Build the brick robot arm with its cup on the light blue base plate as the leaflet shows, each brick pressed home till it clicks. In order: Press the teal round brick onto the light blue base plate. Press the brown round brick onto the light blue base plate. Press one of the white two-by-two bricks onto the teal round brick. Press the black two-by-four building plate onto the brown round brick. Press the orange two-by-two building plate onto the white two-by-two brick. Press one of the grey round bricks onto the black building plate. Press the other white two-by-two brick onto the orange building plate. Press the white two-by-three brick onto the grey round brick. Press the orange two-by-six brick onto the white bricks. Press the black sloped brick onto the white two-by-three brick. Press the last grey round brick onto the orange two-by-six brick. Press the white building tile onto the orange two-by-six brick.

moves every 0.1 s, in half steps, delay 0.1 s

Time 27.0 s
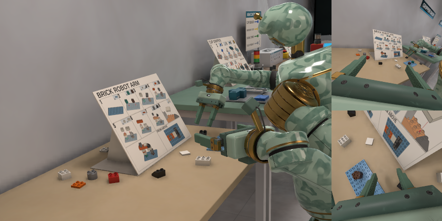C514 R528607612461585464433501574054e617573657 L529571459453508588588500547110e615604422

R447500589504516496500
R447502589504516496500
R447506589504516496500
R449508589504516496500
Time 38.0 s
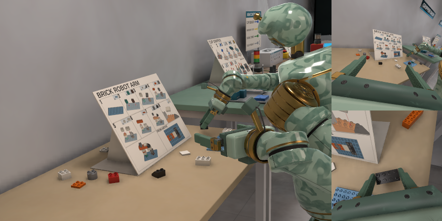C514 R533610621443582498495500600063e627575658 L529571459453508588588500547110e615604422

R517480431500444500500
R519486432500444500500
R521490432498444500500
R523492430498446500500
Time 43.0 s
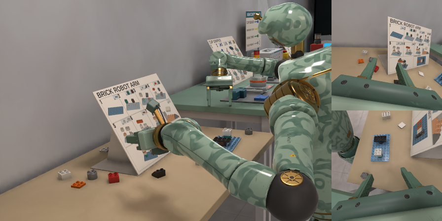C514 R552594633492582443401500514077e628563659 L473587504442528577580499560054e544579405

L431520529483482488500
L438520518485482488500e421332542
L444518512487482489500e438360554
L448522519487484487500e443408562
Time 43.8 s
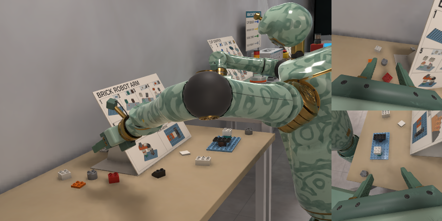C514 R552595633492582444401500514077e628563659 L445597512435556551561499579054e516534431

L434534497482474476500
L436540495484474476500e465470603
L444546496486478478500e466506579
L456550495490482481500e467536549
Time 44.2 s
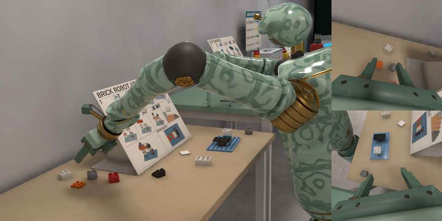C514 R552595633492582444401500514077e628563659 L431605512439572532546500589054e508528452

L476546496493488489500e476544518
L490534497498494496500e486536501
Le494518495
L500504498500500500500
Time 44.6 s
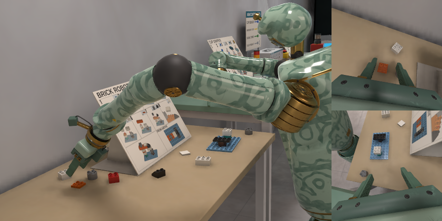C514 R552595633492582443401500514077e628563659 L427614511442578525539500592054e504535454

hold
hold
L500514496500502500500
L503528492
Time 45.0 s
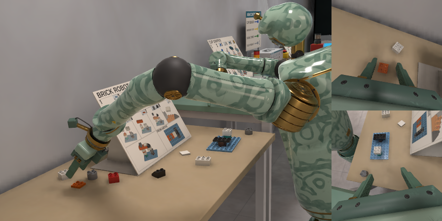C514 R552595633492582443401500514077e628563659 L426614511442578525540500592054e504536454

L503536490500502500500
L501534494
L500524498
L502514500
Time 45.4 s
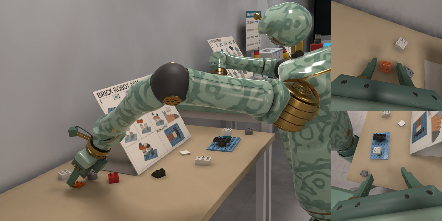C514 R552595633492582443401500514077e628563659 L427622509443578525541500591054e503540454

hold
hold
hold
L500498500500500500475
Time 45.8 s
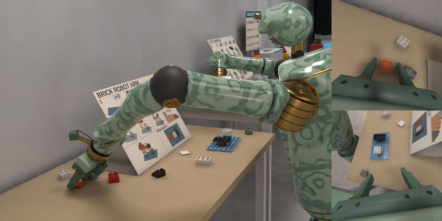C514 R552595633492582443401500514077e628563659 L427623510443578525541500591054e503540454

hold
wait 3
L502498498500500500497
hold
hold
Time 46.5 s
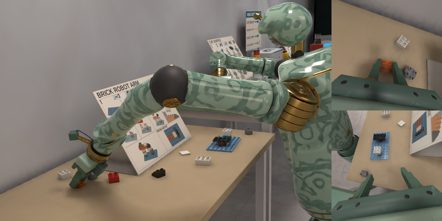C514 R552595633492582443401500514077e628563659 L427623509443578525541500591031e503540454

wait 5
Le502494502
Le502478518
L502498500e501470532
L502498500e502466538
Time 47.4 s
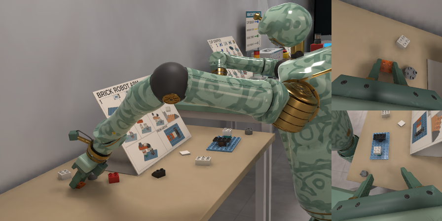C514 R552595633492582443401500514077e628563659 L427623510443578526541500591031e503536458

Re500496500 Le504470539
hold
Le503490512
hold
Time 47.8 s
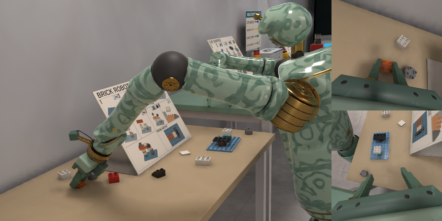C514 R552595633492582443401500514077e628563659 L427623510443578526541500591031e503532463

hold
hold
L502476498e505492486
L512454499500502500500e513482467
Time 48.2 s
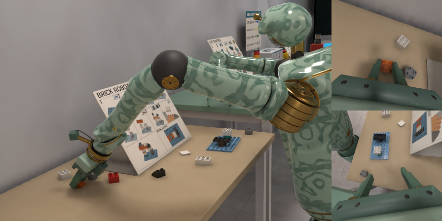C514 R552595633492582443401500514077e628563659 L427621510443578525541500591031e504531462

L546444503500512500500e522478440
L582446508500520500500e533478419
L611456514500528500500e539478418
L627466519500532500500
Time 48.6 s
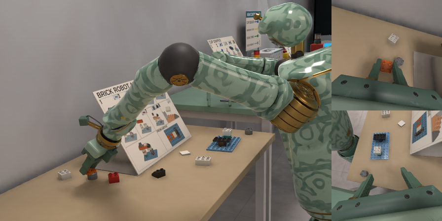C514 R552595633492582443401500514077e628563659 L442611511446578533552500585031e510527448

L636476522500536500500
L638482524500536500500
L638486530498536500500
L635488536498538498500
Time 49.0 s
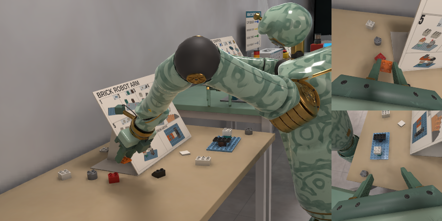C514 R552595633492582443401500514077e628563659 L469606517455577545572501570031e518524436

L634490548498540498500e512482499
L627492559500540498500e500480520
L617494578500544498500e485478549
L605496593500544498500e472482574
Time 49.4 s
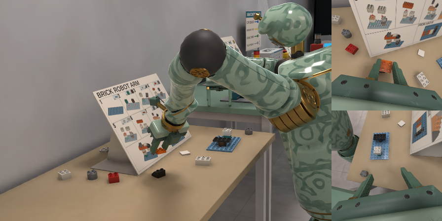C514 R552595633492582443401500514077e628563659 L495603530470578556589501546031e518520440

L600498601498542498500e459502580
L602498601500540498500e454524580
L607498594502538498500e452542577
L613498588502538498500e452554579
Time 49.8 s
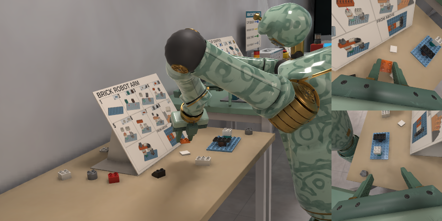C514 R552595633492582444401500514077e628563659 L516602551487578561598501520031e509523457

L614500584502538498500e457556586
L608500582502538500500e458580590
L581498569502530500500e457622570
L545498547502518498500e460662536
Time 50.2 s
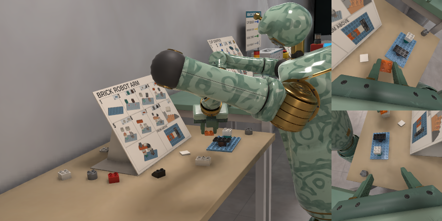C514 R552595633492582443401500514077e628563659 L536602568502578562600501495031e500539474

L516500522e477626512
Le492560499
hold
hold
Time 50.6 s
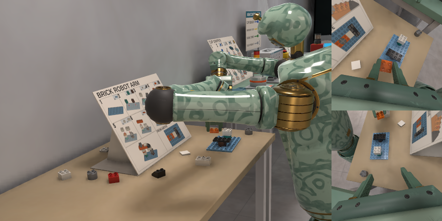C514 R552594633492582443401500514077e628563659 L538603571505578562600500492031e497555476

L500500500502500498500
hold
hold
hold
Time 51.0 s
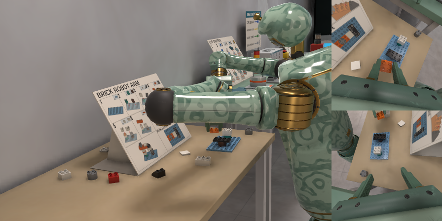C514 R552595633492582443401500514077e628563659 L538603571506578563600500492031e497556475

L500498498
L492500495
L483500490500498502500
L472502483500496500500
L462502476500494500500e502490458
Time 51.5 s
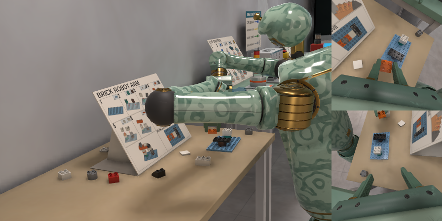C514 R552595633492582443401500514077e628563659 L534603569504578563600500493031e497556471

L451502467500492500500e506484446
L442500460500490500500e509486435
L431498451498488500500e514484425
L422494440498486502500e521480416
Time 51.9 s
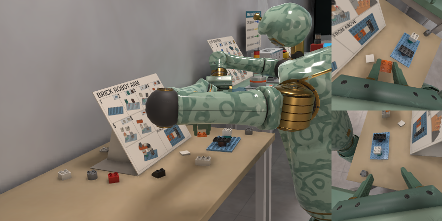C514 R552595633492582443401500514077e628563659 L522603560500578563600500500031e499553458

L415490427500484502500e532476409
L410484414500480500500e541478396
L406478402500478500500e553476395
L411476392498476500500e561482394
